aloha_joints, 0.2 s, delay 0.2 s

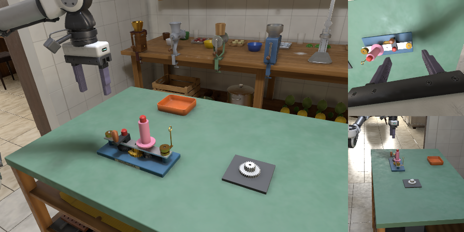R joints -59 116 59 118 52 102 112, 568 -67 214, 0 0 -100, 6 100 0, 70. Torso joints 568. Base. Camera 51 -495 458, 82 33 -47, 34 -94 -6
[-1.022, 2.025, 1.023, 2.064, 0.899, 1.780, 1.958, 0.64, 0.568, 0.000, 0.000, 0.000]

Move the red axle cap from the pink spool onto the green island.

[-0.711, 2.028, 1.090, 1.940, 0.959, 1.796, 1.863, 0.36, 0.568, 0.000, 0.000, 0.000]
